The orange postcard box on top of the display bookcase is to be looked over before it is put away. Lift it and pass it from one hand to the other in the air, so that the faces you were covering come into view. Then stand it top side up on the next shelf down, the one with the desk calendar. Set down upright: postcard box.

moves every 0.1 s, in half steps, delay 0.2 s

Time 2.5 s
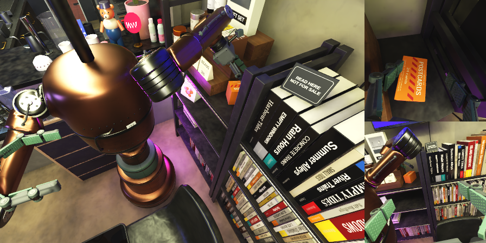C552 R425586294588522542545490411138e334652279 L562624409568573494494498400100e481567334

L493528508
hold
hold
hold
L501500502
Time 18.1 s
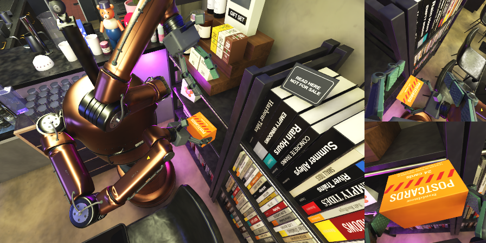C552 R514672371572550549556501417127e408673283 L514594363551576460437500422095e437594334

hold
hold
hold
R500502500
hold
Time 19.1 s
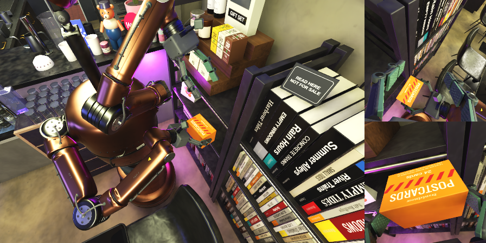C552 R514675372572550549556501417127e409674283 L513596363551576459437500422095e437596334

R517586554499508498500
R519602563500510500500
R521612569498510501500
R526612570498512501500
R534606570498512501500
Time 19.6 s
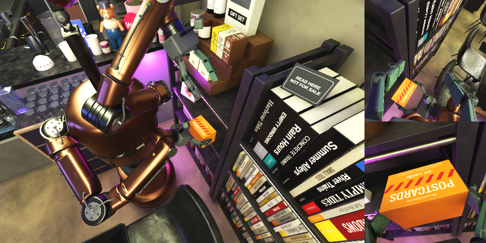C552 R517690381574549545552500415127e413684290 L513596364551576459437500422095e437596334

R543596565500512500500
R552584561
R565570554500506500500
R574556550
R579548547
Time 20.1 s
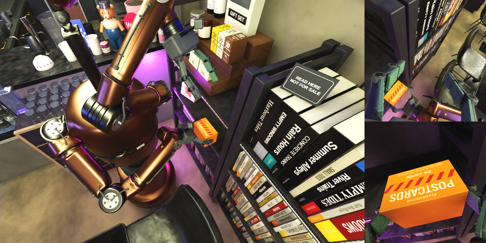C552 R525710394577550539545500411127e420694304 L513596364551576459437500422095e437596334

R581540543499502498500
R573538536
R564536530
R548534522
R533530515
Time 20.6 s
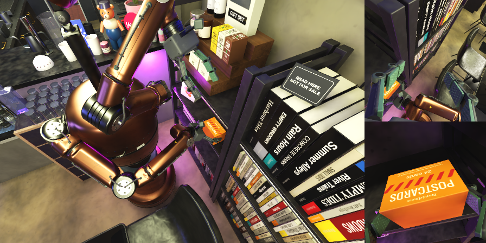C552 R542720404578550538544499410127e429695317 L514596364551576459437500422095e437596334

R521526509
R511522505
R507516502
hold
R500504500
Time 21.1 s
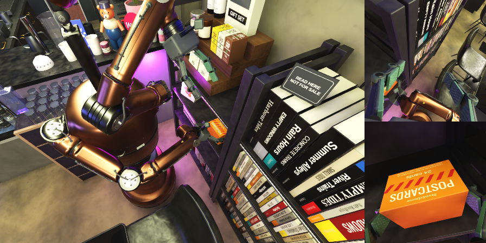C552 R547725406578550538544499410127e431695322 L514596364551576459437500422095e437596334

hold
hold
R500504500500500500511
hold
hold
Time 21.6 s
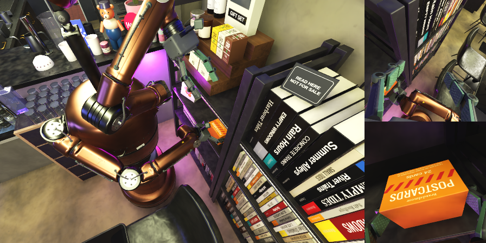C552 R547726406578550538544499410129e431695322 L513596364551576459437500422095e437596334

hold
R496498498
R492496496e497496490
R481494491
R469490485
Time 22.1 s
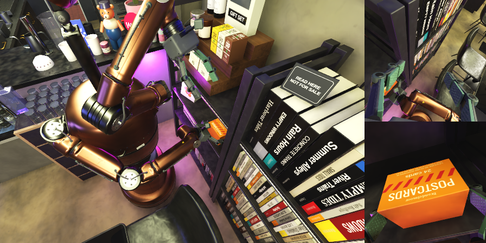C552 R546726406578550538544500410138e430696322 L513596364551576459437500422095e437596334

R456486477
R446482473
R434478467
R424472464
R415468458
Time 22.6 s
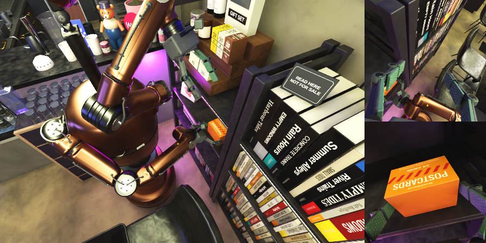C552 R538724402578550538544500410138e425697314 L514596364551576459437500422095e437596334

R408464456e445504431
R405464455e445500431
R412464458
R427470464
R447478475
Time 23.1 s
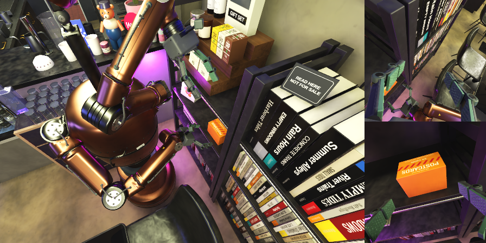C552 R520717393578550538544499410138e414699301 L513596364551576459437500422095e437596334

R465486486
hold
hold
R499498498
hold
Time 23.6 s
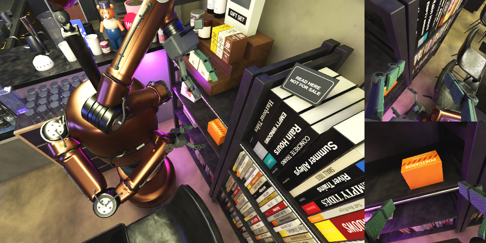C552 R513714390578550538544500410138e410699296 L513596364551576459437500422095e437596334

hold
hold
hold
R498500501
hold
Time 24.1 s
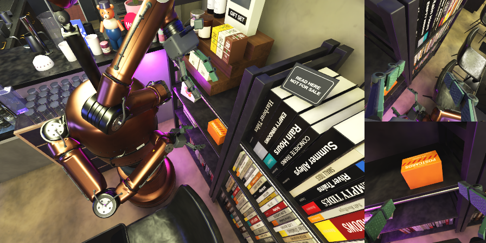C552 R513714389578550538544500410138e410699296 L513596364551576459437500422095e437596334

hold
hold
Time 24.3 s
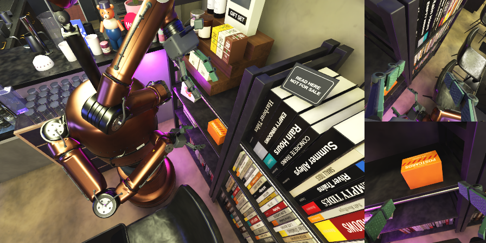C552 R513714390578550538544500410138e410699296 L513596364551576459437500422095e437596334

R500500500
done
